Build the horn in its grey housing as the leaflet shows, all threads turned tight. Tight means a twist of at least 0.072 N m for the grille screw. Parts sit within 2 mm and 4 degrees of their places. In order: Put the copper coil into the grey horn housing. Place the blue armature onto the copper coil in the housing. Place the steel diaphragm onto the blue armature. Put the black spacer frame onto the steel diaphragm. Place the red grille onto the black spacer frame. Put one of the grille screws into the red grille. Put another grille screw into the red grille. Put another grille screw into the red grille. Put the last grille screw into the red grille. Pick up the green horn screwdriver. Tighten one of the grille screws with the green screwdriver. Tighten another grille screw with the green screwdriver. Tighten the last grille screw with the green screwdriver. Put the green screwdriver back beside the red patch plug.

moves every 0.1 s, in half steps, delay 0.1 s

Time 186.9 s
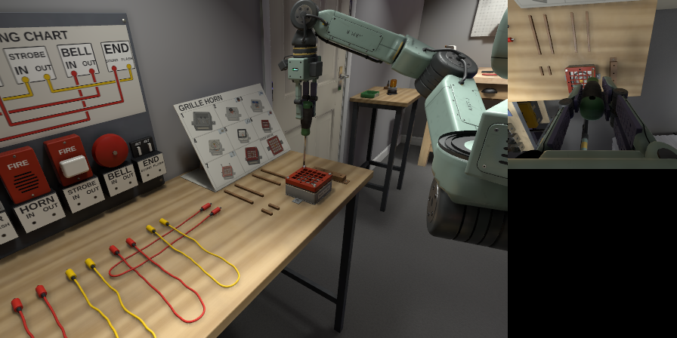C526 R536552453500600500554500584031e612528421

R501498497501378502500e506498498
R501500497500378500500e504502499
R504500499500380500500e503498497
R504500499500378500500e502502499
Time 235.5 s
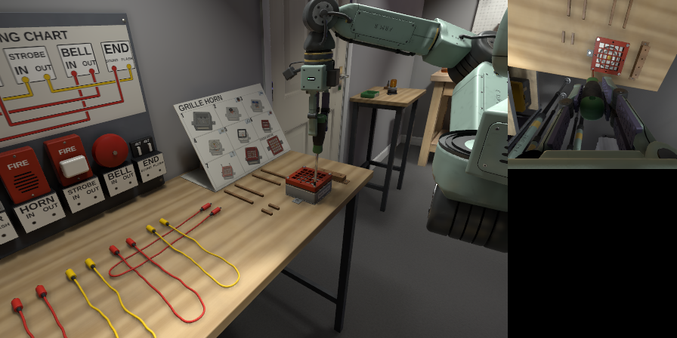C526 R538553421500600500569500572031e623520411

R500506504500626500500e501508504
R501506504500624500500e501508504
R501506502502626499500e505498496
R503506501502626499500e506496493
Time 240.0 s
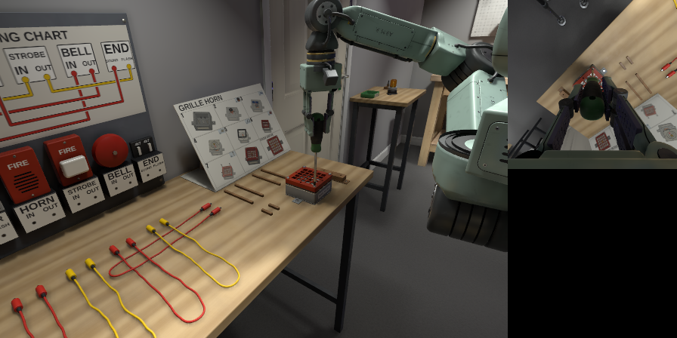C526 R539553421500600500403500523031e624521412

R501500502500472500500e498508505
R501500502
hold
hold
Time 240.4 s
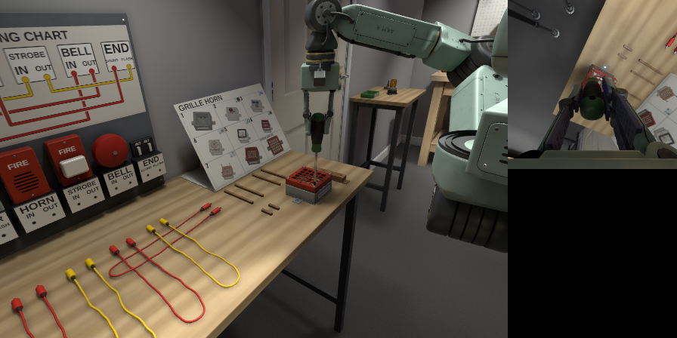C526 R539553421500600500401500512031e624522413

hold
R500496500500506500500
R498490501500512500500
R493482505500508500500
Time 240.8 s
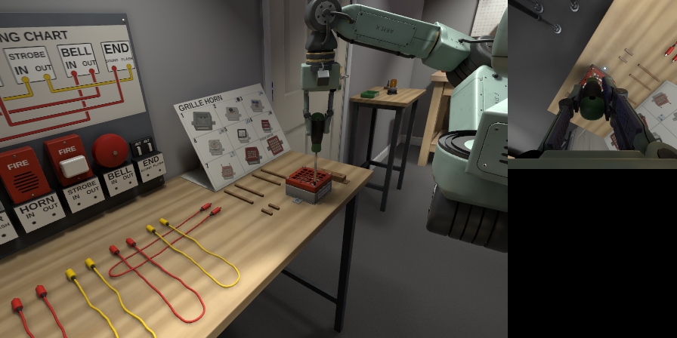C526 R539553421500600500401500515031e624521412

R486480512500498500500
R467488530500486500500
R448496547500480500500
R438502555500476500500
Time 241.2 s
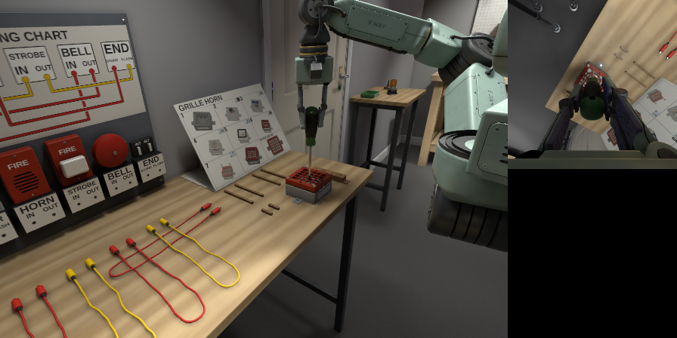C526 R533550427500600499400500508031e616521416

R439506552503478501500e438504527
R455508539503484501500e455502518
R471508525503490501500
R487506512
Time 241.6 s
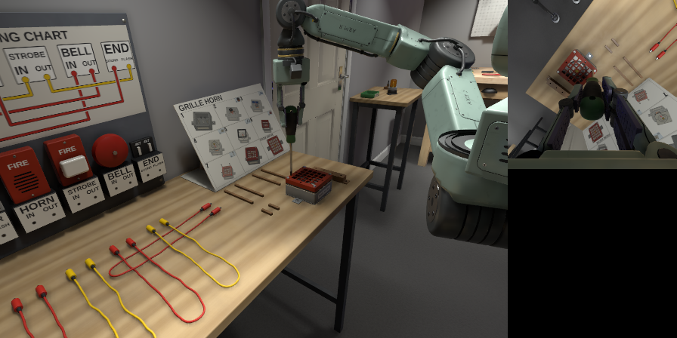C526 R523551435500600500400500496031e606522420

R495502504
hold
hold
R498504501
R497508503
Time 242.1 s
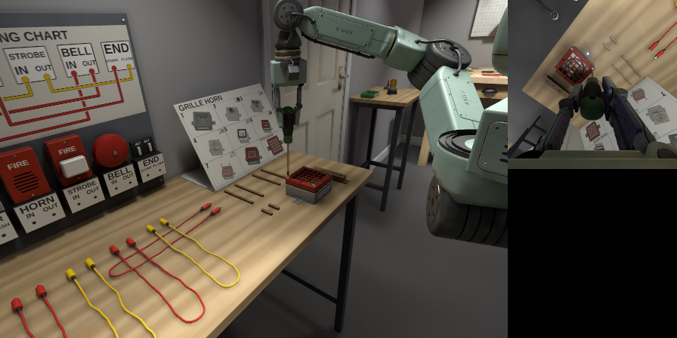C526 R523552435500600500400500495031e606522420

R499510503
R500510500500506500500
R497508499500548500500
R496504500501594502500e504480488
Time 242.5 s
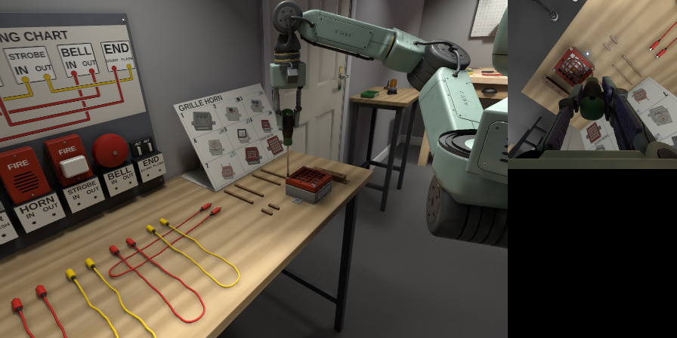C526 R522553436500600500400500507031e606522420

R496504501501620502500e503486490
R500500500500496500500e500500500
R501500502
hold
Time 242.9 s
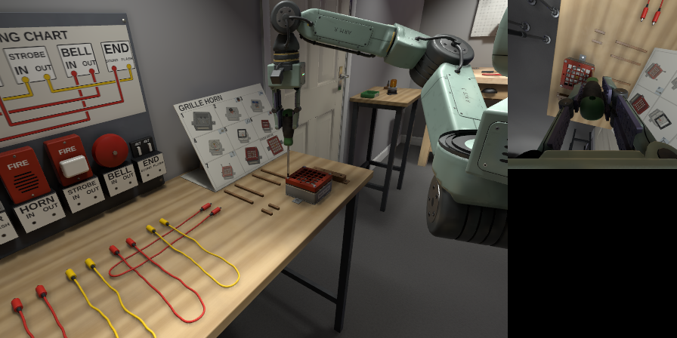C526 R522553436501600500403501525031e606520419

hold
hold
R500496500500506500500
R497490499501514502500
R490484496499514503500
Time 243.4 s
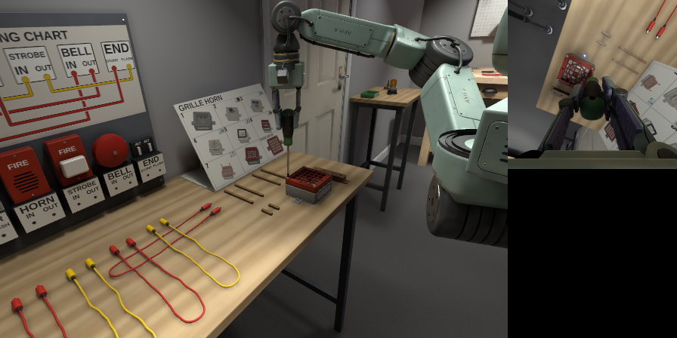C526 R522553436501600500404501526031e606520419

R475482491497508503500
R449488481493506505500
R427494473492508507500
R416500467490510508500e434522524
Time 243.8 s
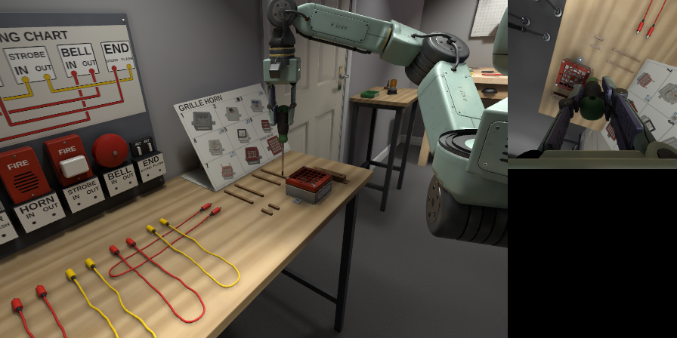C526 R513550432497600496406499534031e599519420

R410500465489510511500e430526524
R411504467489510511500
R410502465488510509500
R410502465488510509500
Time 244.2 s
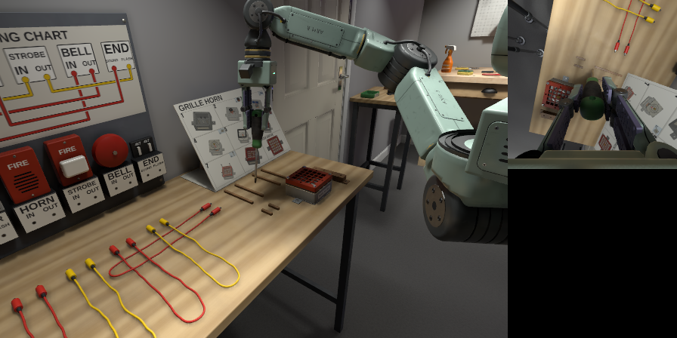C526 R497550426491599490408496540031e584522423

R409504465488510509500
R410504465488510509500
R410504463488510509500
R410504465489510511500
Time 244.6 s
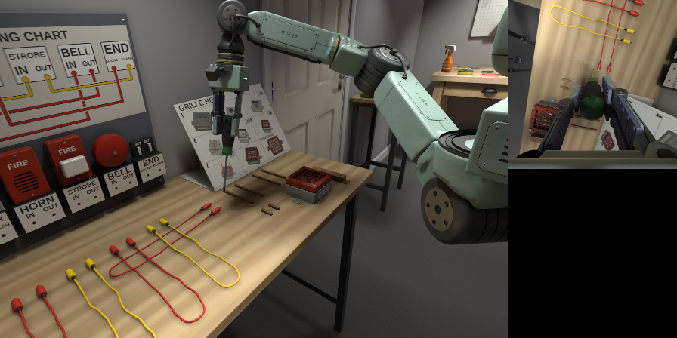C526 R478551419485597482412495546031e570524423

R409506465488510509500
R410506465488510509500
R410506465488510509500
R410506463488510509500
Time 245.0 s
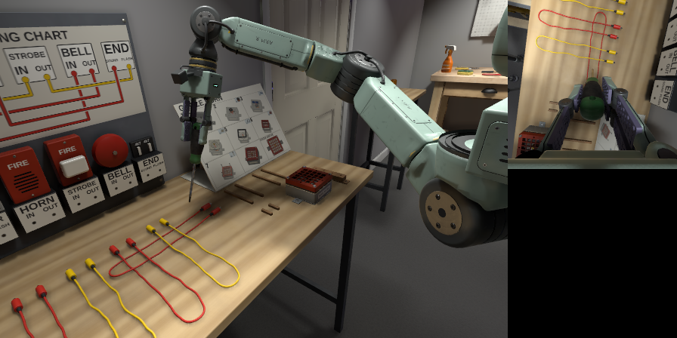C526 R460552412478594475416494553031e556527420

R410506465488510509500
R409508465488510507500
R409510465488510507500
R410512465488510507500
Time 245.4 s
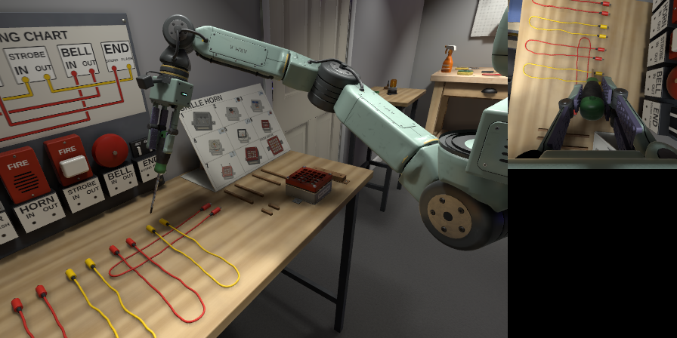C526 R441554404472591469420495559031e540531415

R413520466487510510500
R414538468487510510500
R422556471486510508507
R435568477487508505500
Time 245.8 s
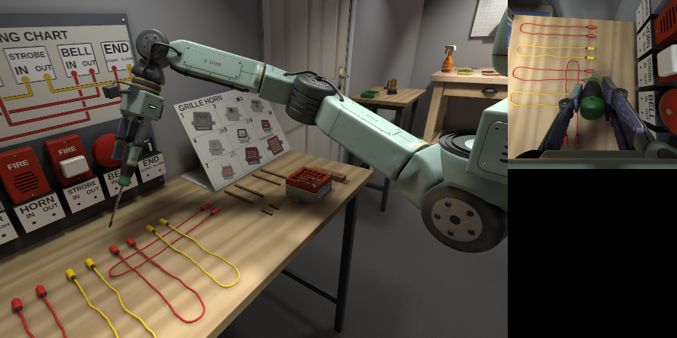C526 R423560397465586462424497565031e528537409

R450568483490506506500
R468558491493504505500
R485546495
R498524501
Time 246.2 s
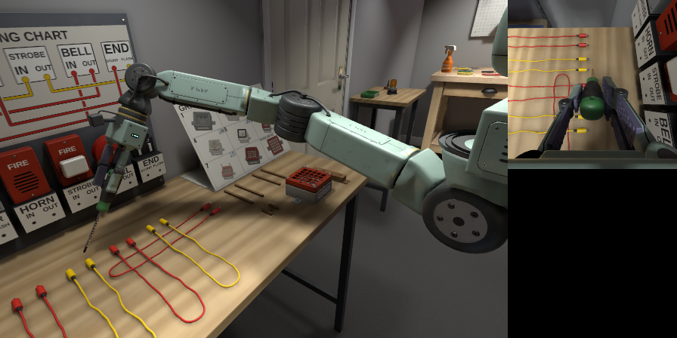C526 R414573394461582458426500568031e524545408

R501508502
hold
hold
R509508507503500497500
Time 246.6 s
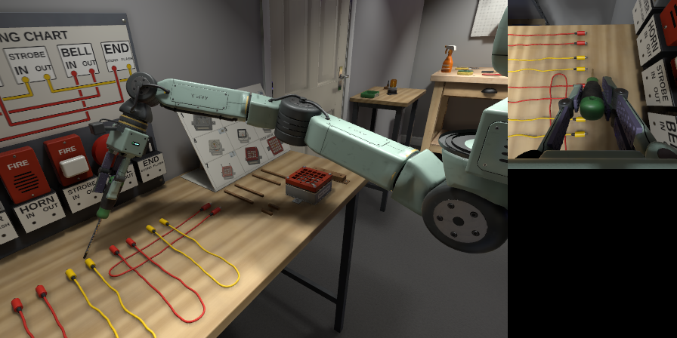C526 R414575394461582458427500568031e525546409

R518520519508500493500
R526532528511500489500
R528540532514500486500
R529546529516500485500
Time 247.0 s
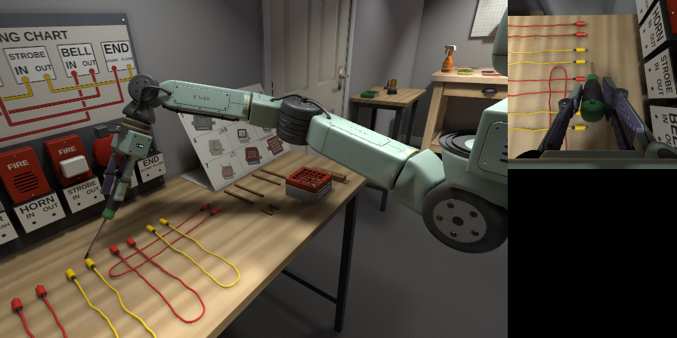C526 R418581399466587464427500568032e527546410

R528550527516500485500
R523552525516500485500e504496500
R520556524516500485500
R516552517516500485500
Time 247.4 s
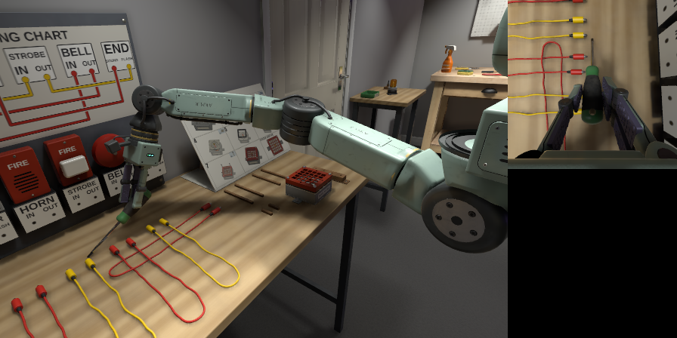C526 R423590403474593472427500568032e527546411

R514552514514500488500
R510546509513500488500
R507538506510500492500
R504532505508500493500
